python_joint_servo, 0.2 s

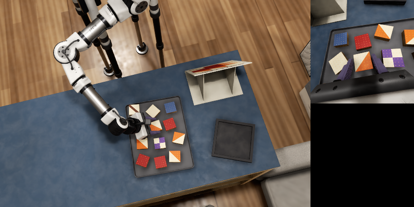R joints 92 85 -109 97 -54 61 -84, 649 -214 28, 19 62 -76, 95 -30 0, 55. Torso joints 675. Base. Camera 1032 -360 1433, -32 14 -94, 58 81 -7
arm.servo_j([1.600, 1.485, -1.898, 1.685, -0.950, 1.062, -1.459])
arm.gripper.move(0.055)
torso.move(0.675)
base.move(0.000, 0.000, 0.000)

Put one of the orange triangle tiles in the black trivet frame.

arm.gripper.move(0.038)
